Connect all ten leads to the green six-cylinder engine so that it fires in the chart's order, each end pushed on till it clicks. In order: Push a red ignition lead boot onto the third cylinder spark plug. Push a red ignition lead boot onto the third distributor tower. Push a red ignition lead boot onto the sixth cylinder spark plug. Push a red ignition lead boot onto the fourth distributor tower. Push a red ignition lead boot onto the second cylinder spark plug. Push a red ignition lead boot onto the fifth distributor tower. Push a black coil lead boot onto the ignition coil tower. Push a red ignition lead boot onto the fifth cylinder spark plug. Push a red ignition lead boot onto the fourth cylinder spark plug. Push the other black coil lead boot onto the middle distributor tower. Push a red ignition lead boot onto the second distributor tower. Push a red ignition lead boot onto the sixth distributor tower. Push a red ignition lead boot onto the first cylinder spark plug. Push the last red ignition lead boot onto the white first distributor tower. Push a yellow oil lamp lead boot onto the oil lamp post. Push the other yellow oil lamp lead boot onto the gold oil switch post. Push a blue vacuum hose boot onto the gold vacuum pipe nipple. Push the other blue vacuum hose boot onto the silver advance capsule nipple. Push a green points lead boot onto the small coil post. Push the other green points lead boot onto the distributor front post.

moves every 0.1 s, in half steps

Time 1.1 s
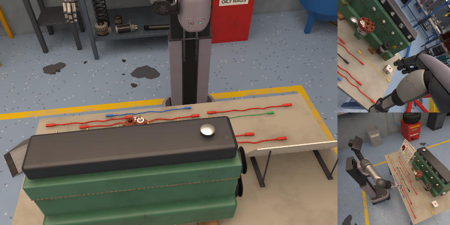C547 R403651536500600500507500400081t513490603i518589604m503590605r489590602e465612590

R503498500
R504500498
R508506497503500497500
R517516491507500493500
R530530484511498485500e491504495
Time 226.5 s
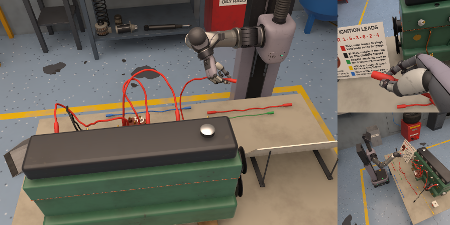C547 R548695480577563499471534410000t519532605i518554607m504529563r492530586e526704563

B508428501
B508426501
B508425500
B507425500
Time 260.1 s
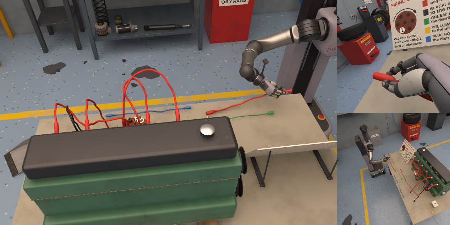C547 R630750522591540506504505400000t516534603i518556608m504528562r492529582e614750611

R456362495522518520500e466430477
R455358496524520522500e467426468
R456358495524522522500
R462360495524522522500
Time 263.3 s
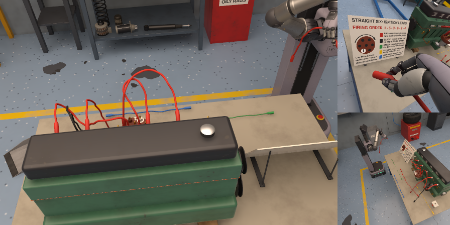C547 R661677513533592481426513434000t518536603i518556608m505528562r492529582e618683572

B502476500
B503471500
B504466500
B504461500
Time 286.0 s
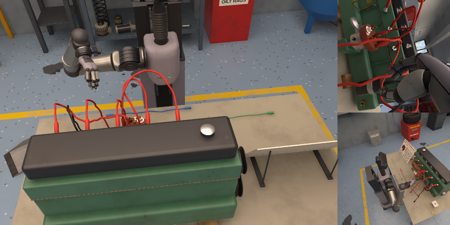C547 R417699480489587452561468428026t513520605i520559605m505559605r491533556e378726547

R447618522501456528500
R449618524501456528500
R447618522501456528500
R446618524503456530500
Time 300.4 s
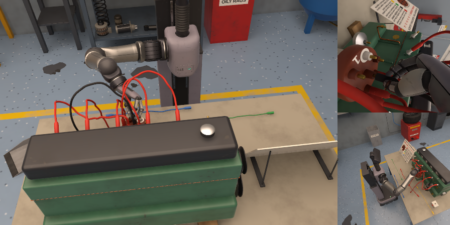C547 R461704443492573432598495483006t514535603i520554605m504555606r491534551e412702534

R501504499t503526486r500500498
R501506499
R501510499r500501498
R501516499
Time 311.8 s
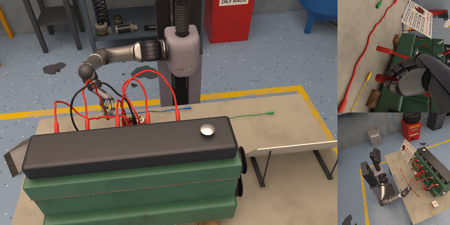C547 R422740485489577438597494476008t512535604i519555606m504556605r492532549e407736582

R494346516
R495346514499506501500
R495346509
R497346500500506503500
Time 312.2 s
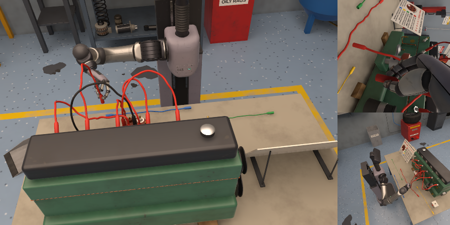C547 R421716488486577438596495473007t513535604i519555606m504556606r492532549e404730574

R499346489
R500346479500506503500
R502346472499506501500
R504346469499506501500
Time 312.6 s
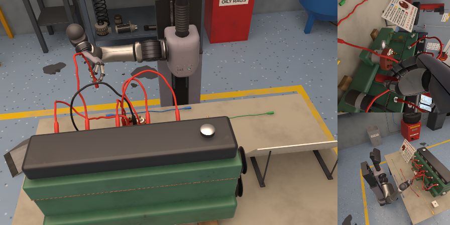C547 R420693485484577438595496470007t513535604i519555606m504556606r492532549e403717560

R506348467500506503500
R513356468500508503500
R531374472500512503500
R557402476500516503500
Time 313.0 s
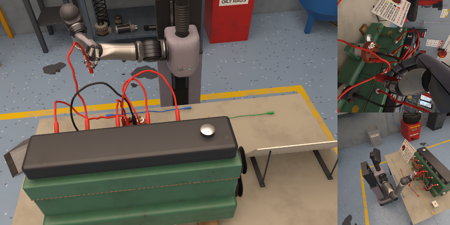C547 R421670480481577439594497467007t513536604i519556606m504556606r492532549e408701545

R593438482500522503500
R622468484500526503500
R644490488500530503500
R654502489500532503500
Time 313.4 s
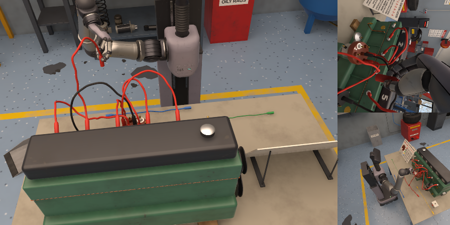C547 R437663478472577443589498455007t513536604i519556606m504556606r492532549e412693540

R657508491499532501500
R652516490499530501500e538462461
R637536489499526501500
R614560488500520500500
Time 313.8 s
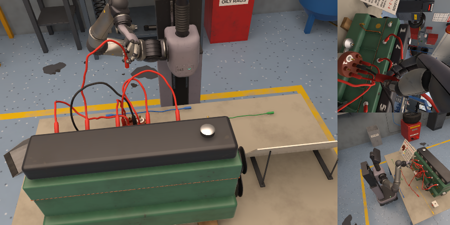C547 R460665476462577448580499440007t514536604i519556606m504556606r492532549e418687535

R584590485500512500500
R556610480
R534612466
R520604448
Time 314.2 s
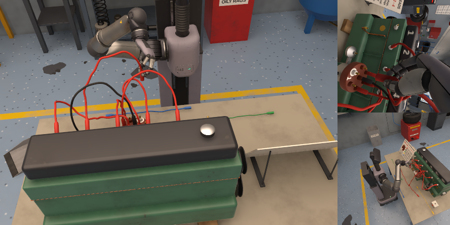C547 R470679473459576450577499436007t514536604i519556606m504556606r492532549e417690533

R512584427
R507568412e506526473
R504556401e513522465
R502552397
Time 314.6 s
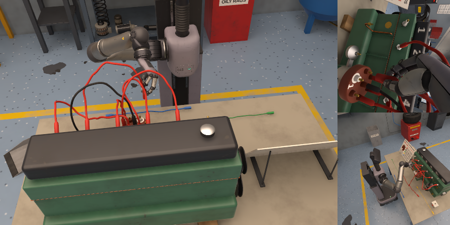C547 R472691460459577450577500436007t514536604i519556606m504556606r492532549e417694530

R501550395
R500546402
R500534432
R500518462
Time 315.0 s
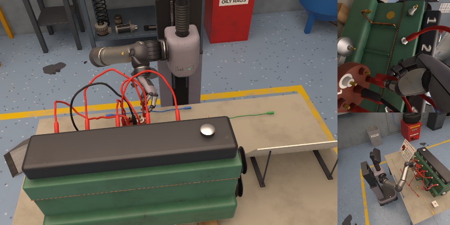C547 R471699445459577450577500436007t514536604i519556606m504556606r492532549e420696524

hold
hold
hold
hold
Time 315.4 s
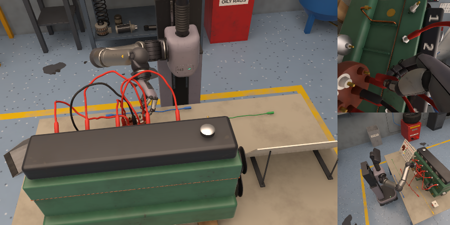C547 R471700443459576450577499436007t514536604i519556606m504556606r492532548e421696524

hold
R501504499505500494500
R500510500511500488500
R500514500511500488500
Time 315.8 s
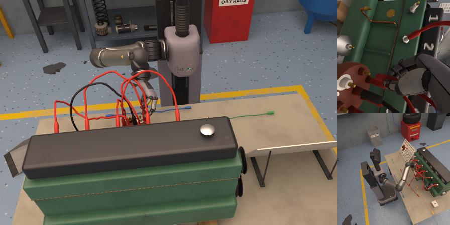C547 R471700443461578451577499436007t514536604i519556606m504556606r492532549e421696524

R500516500509500490500
R500514500
R501514501
R501514501
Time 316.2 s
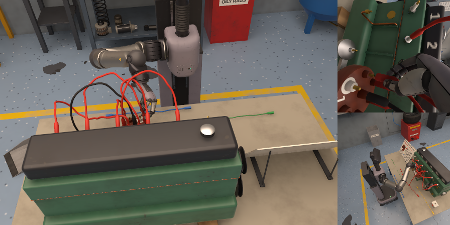C547 R471703443465581454577498436007t514536604i519556606m504556606r492532549e420697524

R501516501
R501518501
R501518501
R503514500
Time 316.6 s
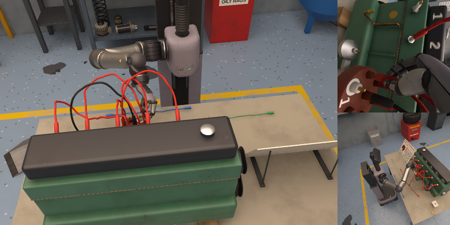C547 R471705444465581454577497436007t514536604i519556606m504556606r492532549e419698525

R504512498501500501500
R503508497
hold
hold
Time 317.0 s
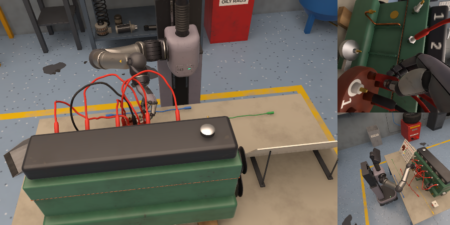C547 R471706444464581454577498436007t514536604i518556606m504556606r492532549e419698525

Rt499501500i501495499m501497499r500502507
Rt500512495i500489497m501491497r500502505
R501508499t502523488i499483494m500486494r500503502
Rt503527484i498482493m500483492r500501498
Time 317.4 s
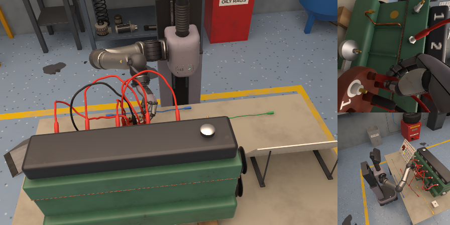C547 R471706444464581454577497436007t513536604i520555606m504556606r492534552e419698525

hold
Rt503526485r500500498
Rr500500498
R500512500
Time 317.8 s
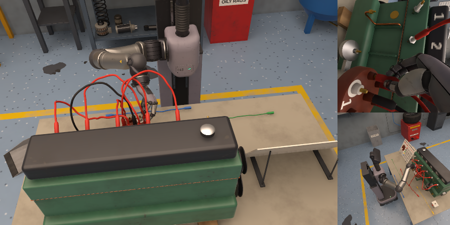C547 R471706444464581454577497436006t513536603i520554605m505555606r492534549e419698525

R501518499r500501498
R500524497
R500530497
R498534496
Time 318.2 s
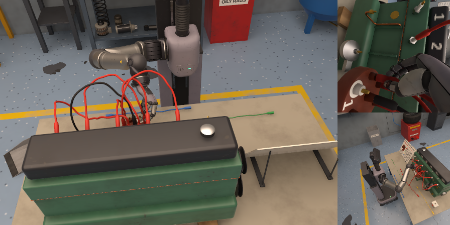C547 R471707444465581453577496436006t512535604i520553605m505555605r492535547e419699525

R498538496t504527485r500501499
hold
R498530496
hold
hold
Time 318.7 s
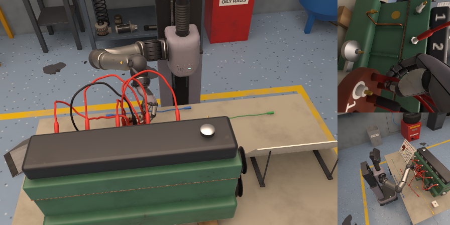C547 R472708444465581452577496436006t511535603i519553605m504555605r492536547e418699525

hold
R497522494e501508496
R498514496e503508494
R498508496
R498500496
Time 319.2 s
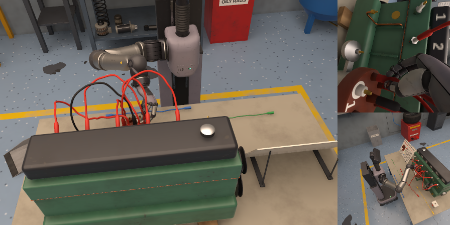C547 R472708444465581453577497436006t512535604i519553605m505555605r492536547e419700525

R500494497
R500490497
R501490499
R500490500
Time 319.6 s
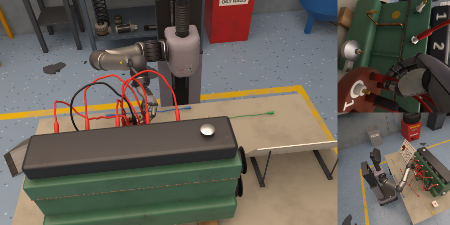C547 R471707444464582455577498436006t513535604i520553605m505555605r492536547e419699524

hold
hold
Rt503527485m499485493
Rt502518491i498489497m500490496r500499502
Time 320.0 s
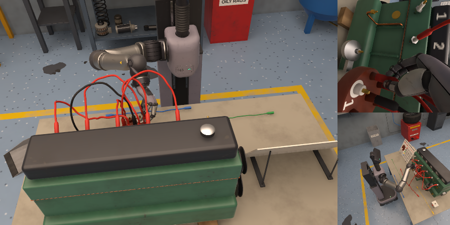C547 R471707444464582455577499436006t514535604i520553605m505554605r492536547e419699524

Rt500500498i499498499m500498498r500499504
Rt499487501i500505500m501504500r500498508
Rt499485501i500505500m500504500r500499508
Rt499485501i500505500m500504500r500499507
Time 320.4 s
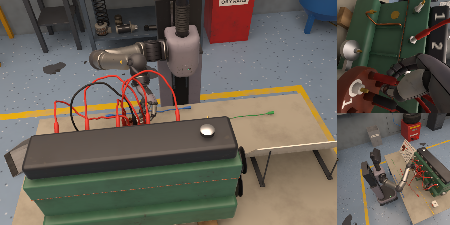C547 R471706444464582454577498436019t513526604i520557605m505558605r492534553e419699524

Rt499493500r500500505
Rt500498500i500501500m500501500
Rt500501500i500499500m500499500
Ri500499500m500499500r499501501
hold
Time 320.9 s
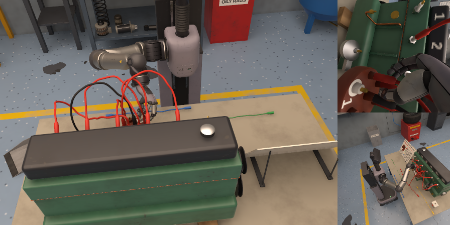C547 R471706444464581454577498436027t513520605i520559605m505559605r491534557e419699524

R503500500r499501500
R507498504
R513492512
R519488523r501500500
R522486539500498500500
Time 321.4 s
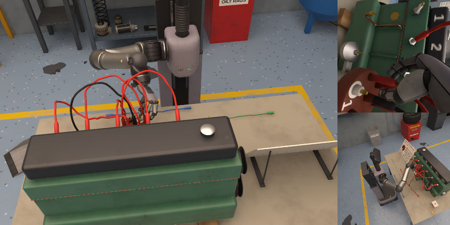C547 R472705445464582454577498436027t513520605i520559605m505559605r491534557e419698524

R519492553501494501500r501500499
R499512569501486501500
R478538580504478501500
R452562589504470501500
